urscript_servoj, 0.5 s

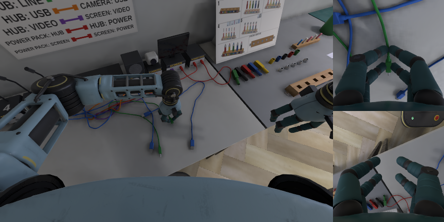R joints 77 108 -70 140 98 -92 -57, 288 -368 191, 0 0 -100, 0 100 0, 27, tips 18 -22 131, 19 22 131, -19 21 131, -19 -21 131. L joints 71 15 -92 95 -109 85 15, 400 -15 28, 0 0 -100, 40 -92 0, 0, tips 19 7 132, 19 -8 132, -19 -10 131, -19 11 130. Torso joints 667. Base. Head 0 60. Camera 119 -2 570, 50 0 -87, 0 -100 0
servoj([1.3363, 1.8876, -1.2130, 2.4375, 1.7176, -1.6020, -1.0016]) # right
rq_move(192) # right
set_thumb([0.018, -0.022, 0.131]) # right
set_index([0.019, 0.022, 0.131]) # right
set_middle([-0.019, 0.021, 0.131]) # right
set_ring([-0.019, -0.021, 0.131]) # right
servoj([1.2392, 0.2647, -1.6077, 1.6664, -1.9077, 1.4810, 0.2648]) # left
rq_move(255) # left
set_thumb([0.019, 0.007, 0.132]) # left
set_index([0.019, -0.008, 0.132]) # left
set_middle([-0.019, -0.010, 0.131]) # left
set_ring([-0.019, 0.011, 0.130]) # left
set_torso([0.667])
set_base([0.000, 0.000, 0.0000])
set_head([-0.0009, 1.0490])

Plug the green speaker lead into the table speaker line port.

rq_move(193) # right
servoj([1.2816, 0.2736, -1.5689, 1.7039, -1.8604, 1.5346, 0.2773]) # left
rq_move(254) # left
set_thumb([0.019, -0.027, 0.106]) # left
set_index([0.019, 0.037, 0.089]) # left
set_middle([-0.019, 0.034, 0.092]) # left
set_ring([-0.019, -0.033, 0.093]) # left
set_base([0.000, 0.000, -0.0003])
set_head([-0.0009, 1.0471])
